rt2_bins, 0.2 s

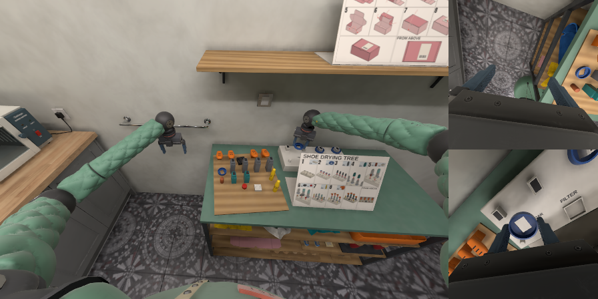R 909 -432 956, -1 0 -100, -40 -92 0, 56. L 760 329 1006, 0 0 -100, 6 -100 0, 110. Base. Camera 148 4 1638, 71 5 -70, 6 -100 0

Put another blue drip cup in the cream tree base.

0 146 101 120 128 128 129 136 128 128 128 128 128 128 0 128 128 128
